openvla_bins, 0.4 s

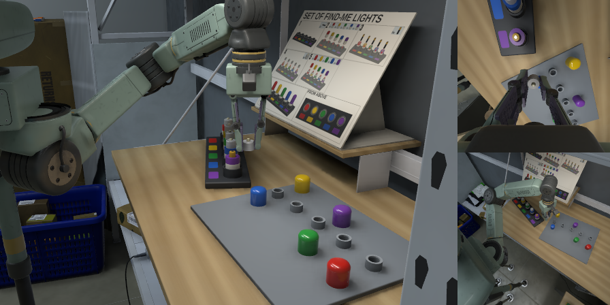R 40 -26 843, 1 95 32, 100 0 -4, 22. Base. Camera 376, -1 -94 -33

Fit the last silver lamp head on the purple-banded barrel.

108 115 177 127 159 138 26 128 128 128
